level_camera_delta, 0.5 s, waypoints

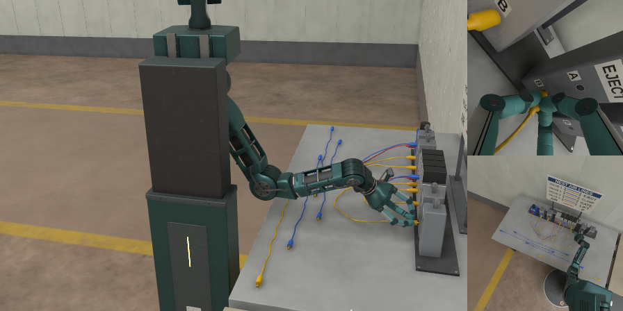R 497 814 1339, 79 55 -27, -2 -42 -91, 2, tips 0 -14 151, 0 0 145, -12 7 151. Base. Camera 874, -1 40 91, 100 4 0

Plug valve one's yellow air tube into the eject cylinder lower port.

R500500500500500500517t500491501i512507503m492505501 B500500500
